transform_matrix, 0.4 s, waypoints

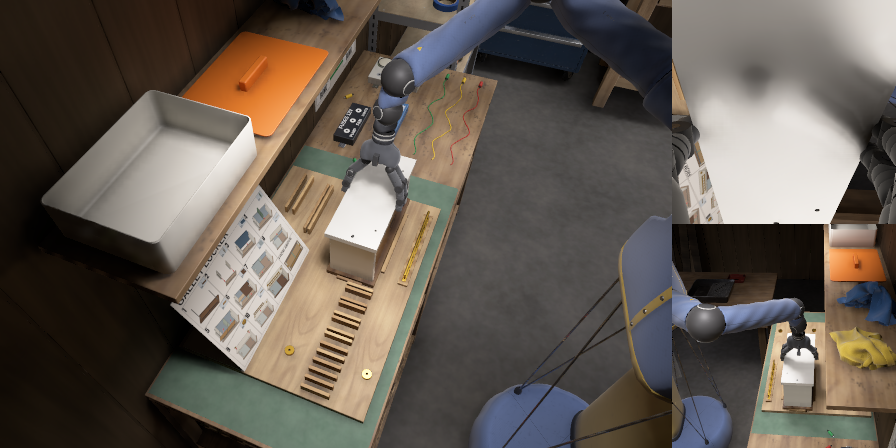R 768 -328 217, 5 26 -96, -98 18 0, 144, tips 0 -85 177, 15 82 178, -15 82 179. Base. Camera 660 635 1332, 14 -59 -79, -98 -21 -1
matrix: -0.170 -0.984 0.046 0.768 -0.949 0.176 0.263 -0.328 -0.267 0.000 -0.964 0.217; gripper: 0.144; thumb: 0.000 -0.085 0.177; index: 0.015 0.082 0.178; middle: -0.015 0.082 0.179
base: 0.000 0.000 0.000

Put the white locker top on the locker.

matrix: -0.170 -0.984 0.047 0.767 -0.949 0.176 0.263 -0.328 -0.267 0.000 -0.964 0.215; gripper: 0.129; thumb: 0.000 -0.053 0.183; index: 0.015 0.056 0.182; middle: -0.015 0.057 0.183
